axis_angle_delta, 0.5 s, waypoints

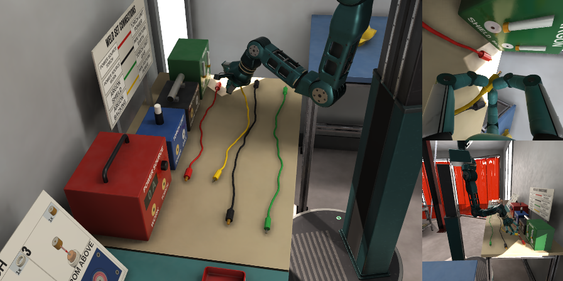R 368 -355 72, 23 -78 -58, -41 -62 67, 13, tips 0 -17 136, 8 5 135, -15 9 136. Base. Camera 543 1099 943, -5 -78 -62, -99 10 -5

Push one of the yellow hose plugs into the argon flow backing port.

position: 1.3 -5.3 -0.9; rotation: -0.27 0.32 0.91 29.0; gripper: 0.0; thumb: 0.0 0.5 -0.3; index: -0.1 0.0 -0.2; middle: 0.6 -0.5 -0.4
base: 0.0 0.0 0.0
